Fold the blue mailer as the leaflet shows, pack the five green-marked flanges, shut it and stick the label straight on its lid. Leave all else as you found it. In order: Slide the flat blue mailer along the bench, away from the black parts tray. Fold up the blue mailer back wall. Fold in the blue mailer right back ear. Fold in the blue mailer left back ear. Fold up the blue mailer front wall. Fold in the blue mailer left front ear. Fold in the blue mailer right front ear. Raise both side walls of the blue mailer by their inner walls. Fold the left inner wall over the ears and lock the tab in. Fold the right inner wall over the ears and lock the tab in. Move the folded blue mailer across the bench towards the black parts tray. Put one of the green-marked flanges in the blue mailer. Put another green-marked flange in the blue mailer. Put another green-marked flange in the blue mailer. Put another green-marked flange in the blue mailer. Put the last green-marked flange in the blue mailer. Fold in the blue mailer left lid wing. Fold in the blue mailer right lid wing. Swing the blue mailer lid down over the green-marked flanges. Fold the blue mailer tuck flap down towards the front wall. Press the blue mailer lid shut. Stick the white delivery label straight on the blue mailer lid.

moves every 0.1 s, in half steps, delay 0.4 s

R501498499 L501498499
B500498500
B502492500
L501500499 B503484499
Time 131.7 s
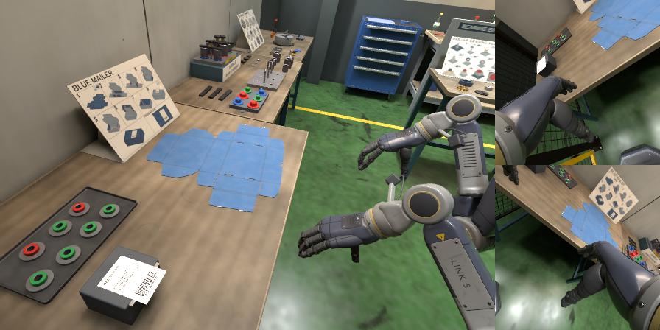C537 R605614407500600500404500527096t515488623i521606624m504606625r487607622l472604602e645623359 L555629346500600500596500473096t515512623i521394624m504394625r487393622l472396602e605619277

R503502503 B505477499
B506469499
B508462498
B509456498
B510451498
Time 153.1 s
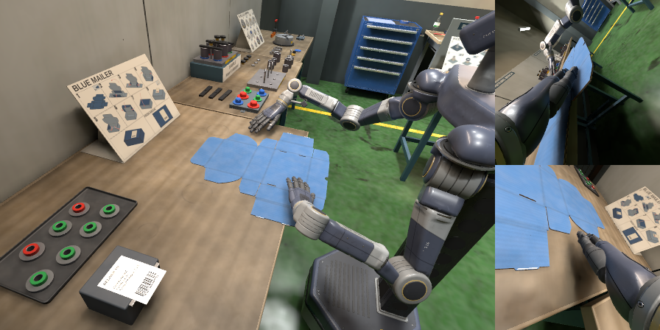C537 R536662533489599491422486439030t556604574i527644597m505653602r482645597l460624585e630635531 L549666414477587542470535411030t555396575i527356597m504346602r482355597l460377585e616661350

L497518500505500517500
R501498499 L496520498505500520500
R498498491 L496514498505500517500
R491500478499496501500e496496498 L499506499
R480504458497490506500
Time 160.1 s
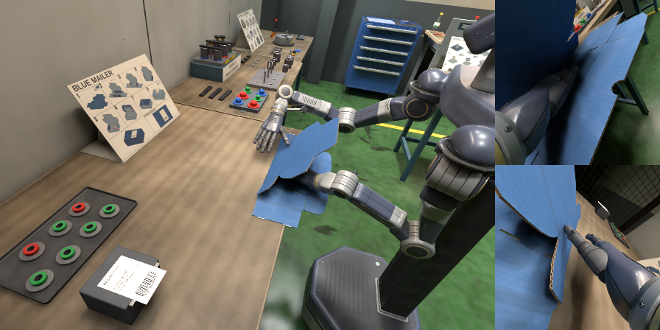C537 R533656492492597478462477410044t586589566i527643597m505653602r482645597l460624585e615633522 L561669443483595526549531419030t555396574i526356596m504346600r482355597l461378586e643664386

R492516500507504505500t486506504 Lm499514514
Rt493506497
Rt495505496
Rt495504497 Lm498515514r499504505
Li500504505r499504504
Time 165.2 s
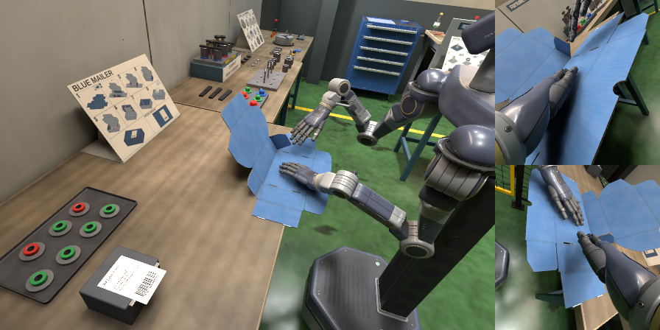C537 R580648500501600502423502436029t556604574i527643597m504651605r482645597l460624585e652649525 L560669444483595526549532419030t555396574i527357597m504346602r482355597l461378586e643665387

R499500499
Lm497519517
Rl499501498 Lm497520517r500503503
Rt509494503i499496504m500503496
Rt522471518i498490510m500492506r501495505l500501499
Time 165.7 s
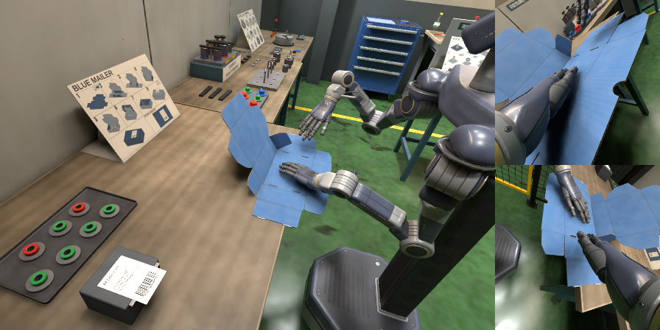C537 R587644506504600505429506430028t556604574i527643597m504649607r482645597l460624585e658641534 L560669444483595526549532419029t555396574i527357597m504346601r482355597l461378586e643665387

Rt516441537i496476521m500475515r502488511l503497504 Lm497520518r500501501
Rt484417545i495469522m500467516r504473520l507491510 Lm497521518
Rt446414533m500469510r504470518l510483515
Rt449441514i498485507l508488511 Lm497520518r501502502
Rt464470500m500490501r501487505
Rt486487497r501495502l502496503
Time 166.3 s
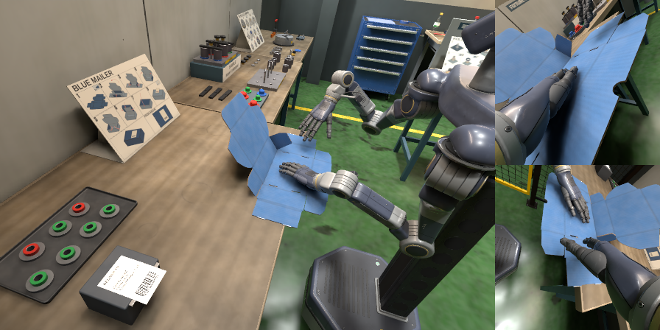C537 R587644506505600505428507430051t577564600i524627613m504633620r484636605l462622587e658641534 L560669444483595526549532419029t555396574i526357597m504346601r482355597l461378586e643665387

Rt492495498 Lm498520518
hold
hold
Rt499502501i500498501m500499500r500499500 L503524492
Rt500510502i500486502m500491500r500490500l500493504 L505512493491500490500
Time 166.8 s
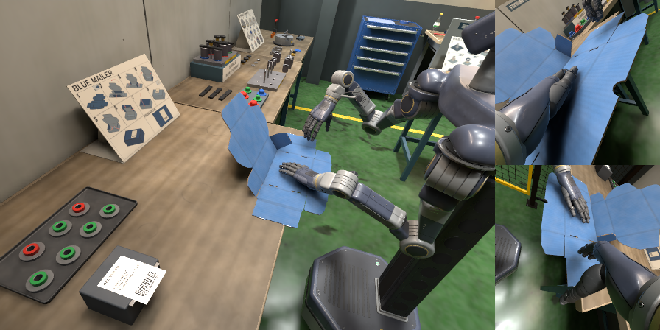C537 R587644506505600505428507430096t518489624i521606624m504607625r487607621l471604602e658641534 L560669444482595526549532419030t555396574i526357597m504346602r483355597l461378586e643665387

Rt500510501i500485501m500488500r500488500l500491505 L505498493493502493500
Rt500509501i500489500m500488500r500488500l500491504 L505486493496502496500i501502503m498519516r500500501
R499498496m500495500r500495500l500496502 L505480490499502499500i501499499r499499499
R491492484500496500500t500504500m500496500r500496500l500498501e492484512 L501480475497506497500i500497497m500512508
R480486472499492501500t500505500i500497500m500499500l500498501e482468525 L495484459493510495500m500505503r500500499
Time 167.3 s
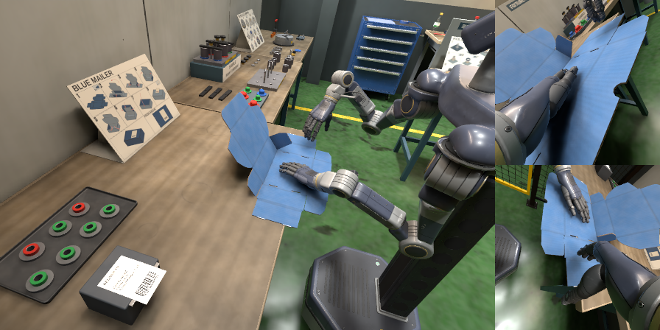C537 R587644506505600505428507430090t515494624i521597626m504601625r488601622l472601604e658641534 L561668444483595527549532419027t555396574i526359599m503349604r483356599l461378586e643665386

R463480457497488500500t500501500i501500500m500498500l501499500e457464524 L487480436489516494500i499498498m501503501r500501500e397498385
R450474443496484498500t500503500i500498500m500498500l500499500e431466514 L482470421486522494500m501496497r500497496e387482381
R441468430493480498500t499500500i500501500m500499500e413464506 L478458409485526495500i500499499m502486489
R434464422492478500500e402460497 L476452397483530494500i500499498
R430466418493478501500t500499500 L470452391483532494500m501488489e408434400
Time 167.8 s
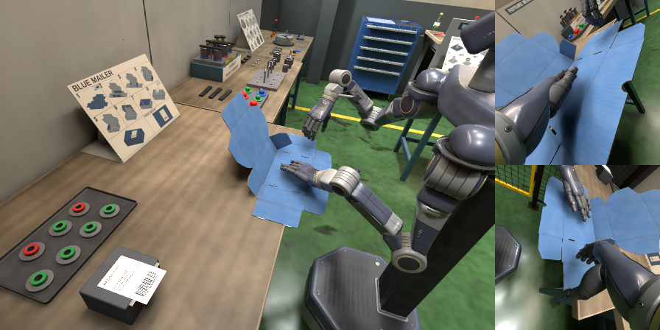C537 R584642503504600504431506428073t515503625i521589625m504592625r488591622l472593608e656638537 L560662438486596525544529415021t555396574i527357598m502364617r483358602l461378586e632667375

R433474415493478501500i500501500 L463456390485530495500e427430412
R438494415494482500500 L455468392487528495500i500499498e443434433
R442520417496490501500 L443480397489524497500
R452546427499496501500e454522453 L430490401490520498500e456438456
R464564441499498501500 L423498405490520498500e458430454
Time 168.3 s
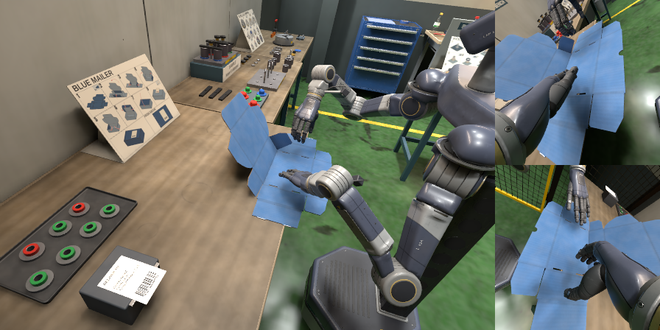C537 R565634482506600499447502415072t515503625i521590625m504590625r488591622l473589609e632627538 L553651411496599513521513403028t555396574i526358598m504349604r483358602l461378586e605656346

R475568461 L417504416492518500500e455422460
R482564478 L411510433493516501500e448426480
R492556491 L402516462493516501500e433438510
R497544497 L395522496496516501500e419446539
R499532501 L397526527499514501500e414448560
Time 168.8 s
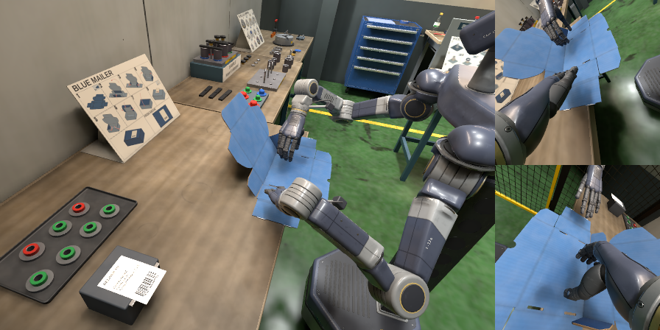C537 R552644462506600497454500411073t515503625i521591625m504591625r488591622l473589609e615627527 L534647382500600504500504400028t555396574i526359600m504347602r483358602l461378586e592638330

R503528503 L405526547499512501500e418448576
R503534503m499502501 L423522549499510501500
R503538506t500501500m499503501 L446516542499508501500
Rm499504502 L471510527
R504538507t500503500m499505502 L490506512
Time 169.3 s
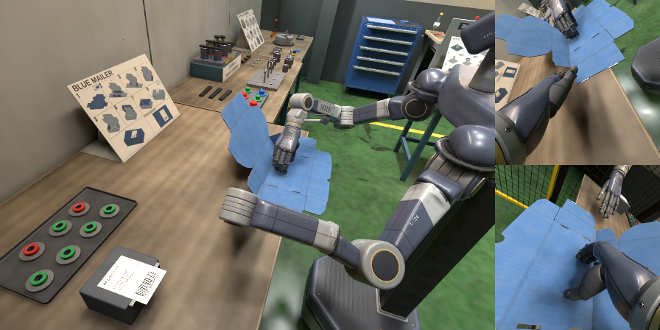C537 R549654460505600496454499411073t515502625i521591625m505589624r488591622l473589609e617633523 L507653378501600501485501401028t555396574i526359600m504347602r483358602l461378586e573621335

Rm499506502
Rt500504501m498506503
Rt501504501m498507503
hold
Rt501505501m498508503 L497500503
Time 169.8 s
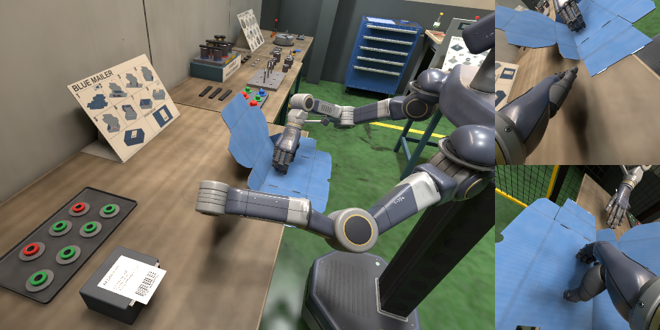C537 R549654459504600497454499411074t515501624i521591625m505588624r488591622l473589609e616632523 L497655385500600500480500402028t555396574i526359600m504347602r483358602l461378586e562613348

L494500505
Rm498509503
Rt501505501 L497502503
Rm498510503
hold
Rt501505500m498510503
Rm498511503 L501502513
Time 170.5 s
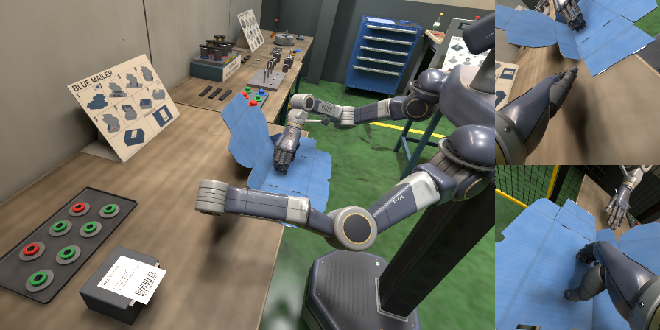C537 R549654459504600497454499411073t515502624i521591625m504589624r488591622l473590609e616633523 L497656386500600500480500402028t555396574i526359600m504347602r483358602l461378586e561612349

L505502528500502500500
Rl500503499 L512504546
Rt501505501m498511502 L520508560500502500500
Rm497512502 L536512554
L554514538e531542472
R500540503 L570504517500496500500e544546454
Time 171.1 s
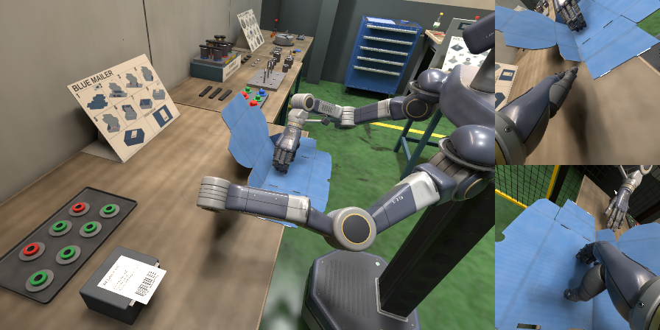C537 R549654460503600496454498411073t515503624i521591625m504589625r488591622l473590609e617633523 L498656390500600500480500402028t555396574i526359600m504347602r483358602l461378586e561613350

L581492502501490499500e553548448
Rm497513502 L584480499501482499500i501497496
Rt502505501 L582472506500474500500i502497496
L580472519501468499500i503497495
Rm497514502 L577478533500462497500i503496494
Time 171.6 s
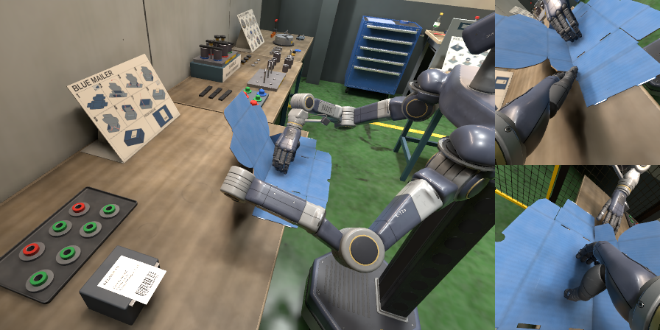C537 R549654460503600496454498411072t515503624i521591625m504589625r488591622l473592608e617633523 L512657400499600500481500402028t555396574i525359600m504347602r483358602l461378586e568624345

L567486549500458497500i503496493
Rm497514501 L557496562501456499500i501497495e525528507
L539506562501460499500i500499499m501498498
Rm497515501 L520514557500464500500i499499498m501498497
L507518546500472500500i499500499
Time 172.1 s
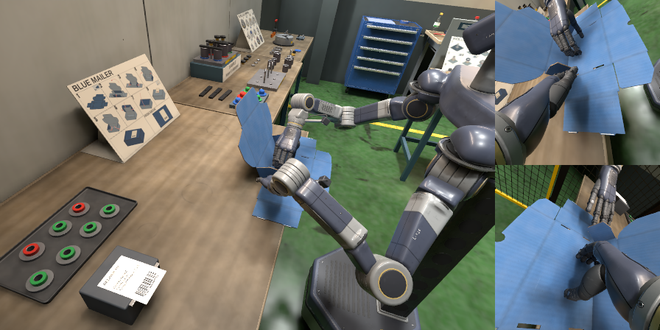C537 R549653460503600496454498411072t515503624i521591625m504590625r488591622l473592608e617633523 L534651404499600500512500401028t555396574i527358599m503348604r483358602l461378586e584636335

L496518534501482499500m501498498
L491516522500488497500i500499499m501499500
L491514514499492499500i500499499m501499500
Rt502503501 L494510508500496500500
Rm497515501 L496504504500498500500i500498498m500502502
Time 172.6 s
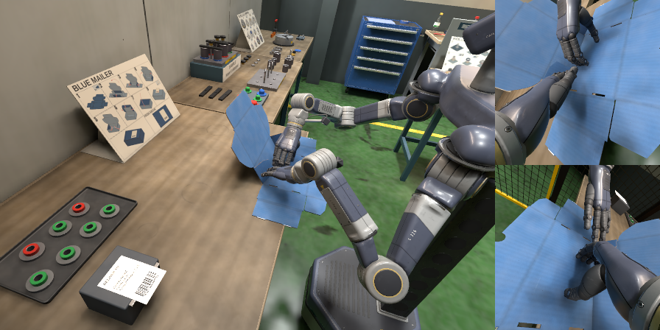C537 R550653460503600496454498411072t515504625i521591625m504590625r488591622l473592608e617633523 L542653419499600500544500410028t555396574i526360601m504347601r483358601l461378586e587642339

L496502501i500497497m500501501r499497495
Rt502503500 L496502498i500499498m499502502
Rt502500500m498511501 L499496487500506500500i500499498m499500500
Rt501503500i500497500m500501500 L502488473500512500500m499499499r500497496
Rt500505500i500496500m500498500 L505480458499516499500m499499498r500501500
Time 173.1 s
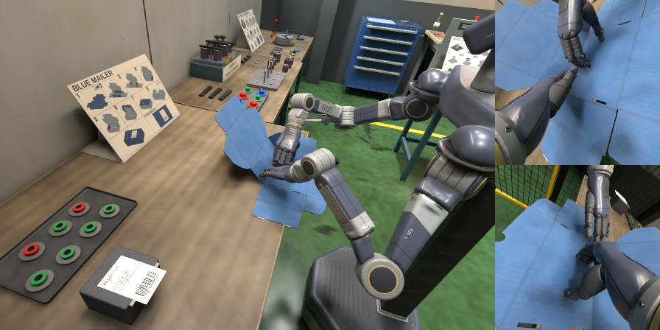C537 R549653460503600496454498411072t515504625i521591625m504591625r488591622l473592608e617633523 L542655422500600500549500413029t555396574i526358599m505346602r483358601l461378586e587644342

Rt500505500i500498500 L508474447499520499500m499499498r500497496
R503534506t500505500m500499501 L514472441499522499500m500501500e513480464
R503528506t500505501 L518472437496524498500m500501501
R503516506t500504501i500501501 L523478433492522497500
R501504504 L525482430492518497500r500501500
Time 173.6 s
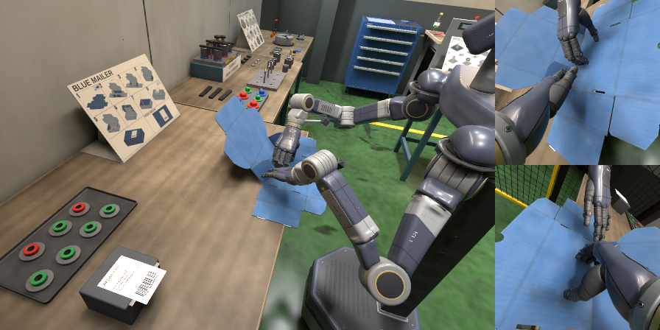C537 R549654459504600497454499411073t515501624i521588625m504590624r488591622l473592608e616633523 L543651414499600500540500408030t555396574i527357597m504346601r483360603l461378586e588643339

R503496503t499503500i500501500 L524486443492514497500r500497496
R503492503 L520490460494510497500
R504492502t500498500i500502500m500500501 L514494479
R504494502t500498500i500501500 L506498495497502500500
Ri500501500 L503500500
